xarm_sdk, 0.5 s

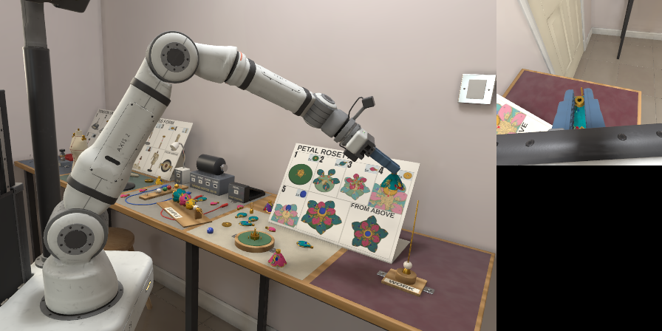R 757 119 291, 79 -28 -54, -33 -94 -1, 12. Base. Camera 385 -696 475, 3 97 -23, 100 -2 5
arm.set_servo_cartesian([757.0, 119.2, 291.1, -179.0, -57.1, -20.4])
arm.set_gripper_position(94)
base.move(0.0, 0.0, 0.0)

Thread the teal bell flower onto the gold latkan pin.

arm.set_servo_cartesian([812.8, 96.2, 275.7, -178.9, -57.0, -20.5])
arm.set_gripper_position(61)
base.move(-0.1, 0.0, 0.0)
